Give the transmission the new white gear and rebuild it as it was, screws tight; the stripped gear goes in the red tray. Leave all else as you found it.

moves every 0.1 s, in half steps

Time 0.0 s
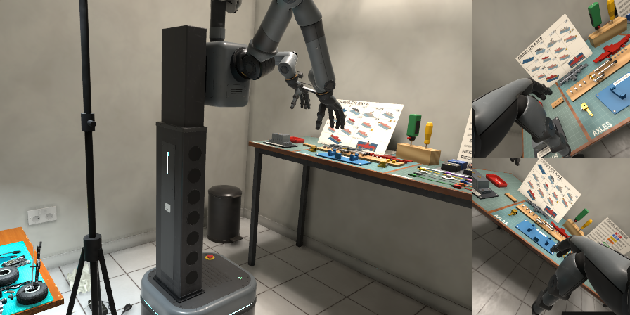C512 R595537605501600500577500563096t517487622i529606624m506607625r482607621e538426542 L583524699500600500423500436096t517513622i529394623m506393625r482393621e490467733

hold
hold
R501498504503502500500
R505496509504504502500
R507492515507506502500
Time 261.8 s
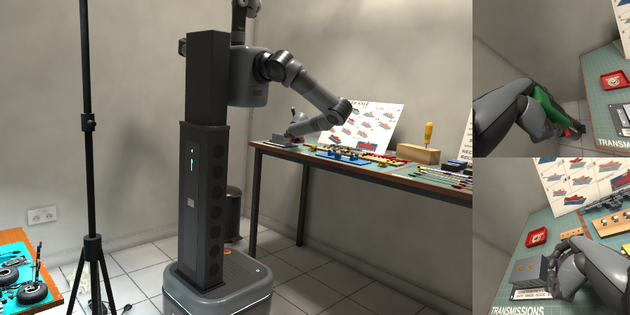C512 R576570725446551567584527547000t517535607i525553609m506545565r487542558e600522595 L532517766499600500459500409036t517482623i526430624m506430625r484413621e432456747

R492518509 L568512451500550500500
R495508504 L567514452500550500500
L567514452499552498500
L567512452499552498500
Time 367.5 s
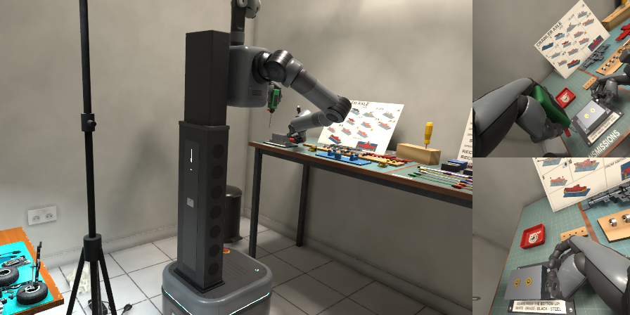C512 R581572731440552561580541544000t516535608i524553609m506545565r487542558e601520603 L555522749500600500414500450036t518482623i526430624m506431625r484413621e447467759

R500514500499502498500
R499504498e501498502
hold
hold
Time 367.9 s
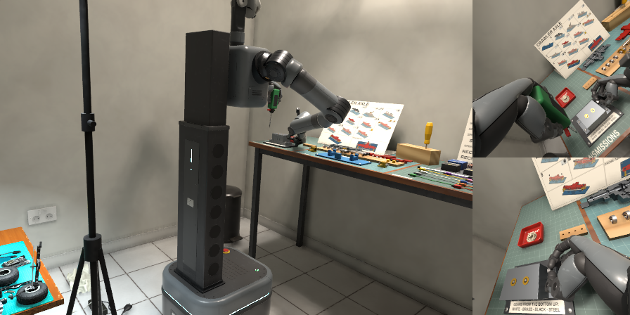C512 R581574731441552561581541543000t516535608i524553609m506545565r487542558e601521604 L555522749500600500414500450036t518482623i526430624m506431625r484413621e447467759

R498502501
R500504503
R500506503
R498506501503500500500
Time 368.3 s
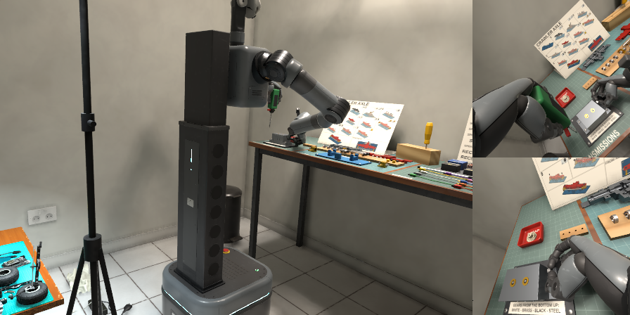C512 R581574732441552561581541543000t516535608i524553609m506545565r487542558e601521604 L555522749500600500414500450036t518482623i526430624m506431625r484413621e447467759

R498504501
hold
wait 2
R499500498
R498502497
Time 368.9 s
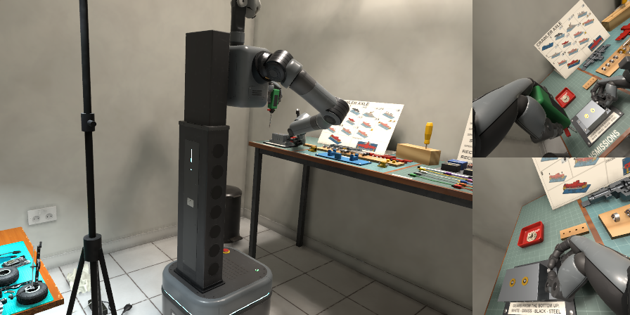C512 R581575732441552562581540544000t516535608i524553609m506545565r487542558e600522604 L555522749500600500414500450036t518482623i526430624m506431625r484413621e447467759

hold
R500502500
R500502500
hold
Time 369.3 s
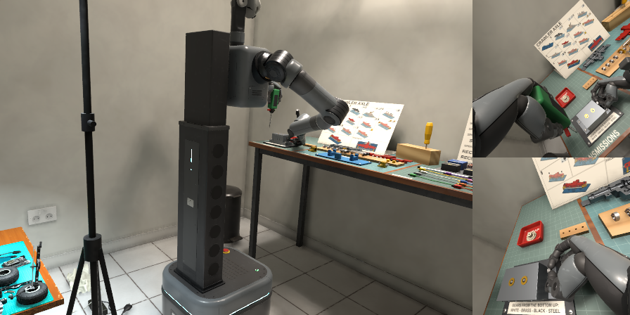C512 R581576732441551562581540543000t516535608i524553609m506545565r487542558e600523604 L555522749500600500414500450036t518482623i526430624m506431625r484413621e447467759

hold
hold
hold
R502502499
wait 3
R499500498
hold
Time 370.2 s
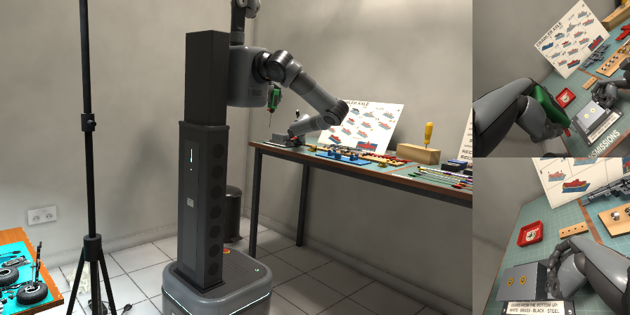C512 R581576732441552562581540543000t516535608i524553609m506545565r487542558e600523604 L555522749500600500414500450036t518482623i526430624m506431625r484413621e447467759

R499500498
hold
hold
R500502500
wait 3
R502500499
hold
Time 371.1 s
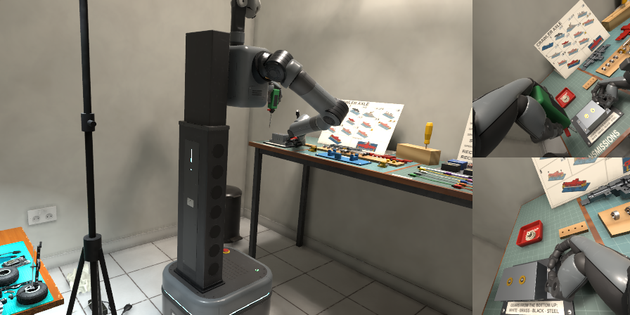C512 R581577732441551562581540544000t516535608i524553609m506545565r487542558e599523604 L555522749500600500414500450036t518482623i526430624m506431625r484413621e447467759

hold
hold
Rt501502499i500498499
Rt500499500i500499500
Ri500501500
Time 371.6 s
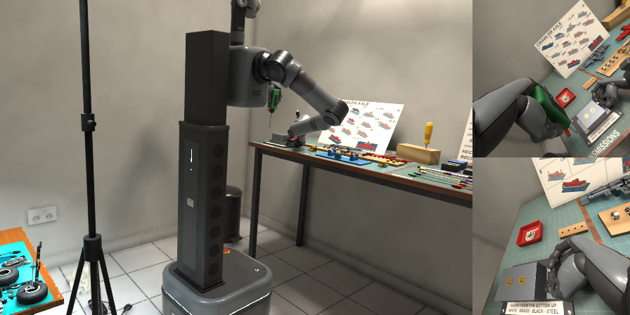C512 R581577732441552562581540543000t516535608i524553609m506545565r487542558e599523604 L555522749500600500414500450036t518482623i526430624m506431625r484413621e447467759

Rt500498500i500502500
Rt500498500i500503500
Rt500496500i500505500m500500501r500500501
Rt501495500i501508500m500499505r500499504
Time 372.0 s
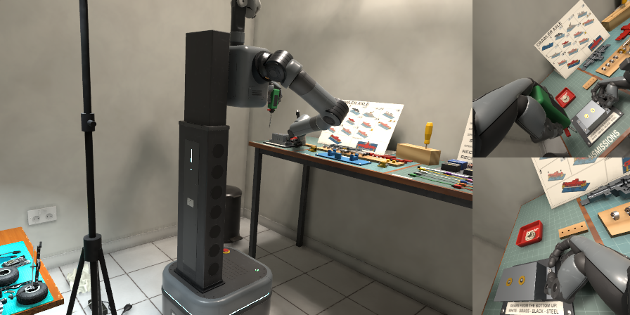C512 R581577732441552562581540543002t516532608i525556609m506545565r487542558e599523604 L555522749500600500414500450036t518482623i526430624m506431625r484413621e447467759

Rt501497500m500499507r500499505
Rm500499507r500499505
Rt500501500i500501500r500499505
Rm500500503r500499504
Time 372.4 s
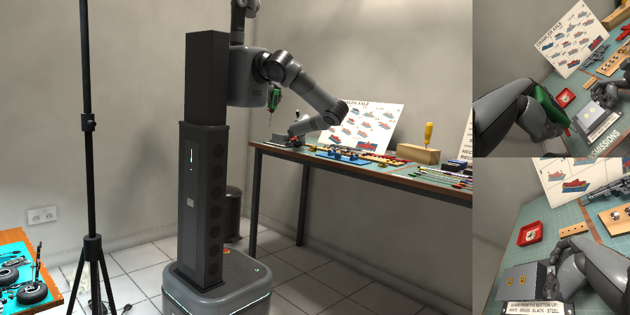C512 R581576732441552562581540543007t517530608i525563609m506543573r487540564e600523604 L555522749500600500414500450036t518482623i526430624m506431625r484413621e447467759

Rr500500504
Rr500501504
R502504499
hold
R503502498
R505500493r500502501
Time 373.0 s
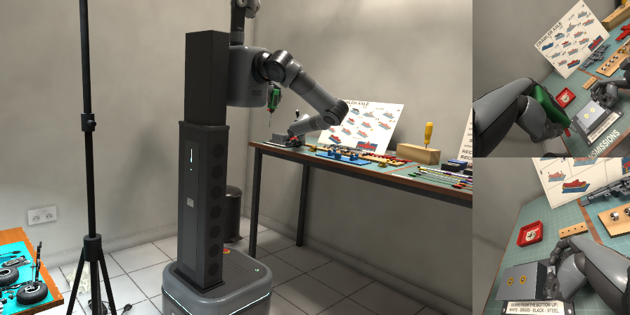C512 R581576732441552562581540543006t517530608i525563609m506543575r487540568e600523604 L555522749500600500414500450036t518482623i526430624m506431625r484413621e447467759

R508496488
R507490484
R507484484
R507482484r500499499
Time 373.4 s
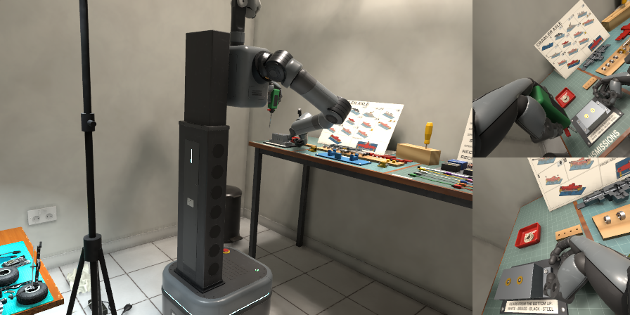C512 R583574729441552562581540543006t517530608i525563609m506543575r487541569e601521601 L555522749500600500414500450036t518482623i526430624m506431625r484413621e447467759

R506486488r500499498
hold
R499498498
hold
hold
